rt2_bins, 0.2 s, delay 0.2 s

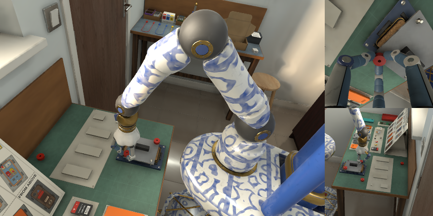R 436 83 46, 0 0 -100, -93 -37 0, 20, tips 0 -16 146, 15 10 146, -17 10 146. Base. Camera 213 526 737, 18 -72 -66, -93 -35 13

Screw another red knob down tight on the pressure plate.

0 128 128 128 128 128 114 247 128 128 128 128 128 128 129 128 127 128 128 128
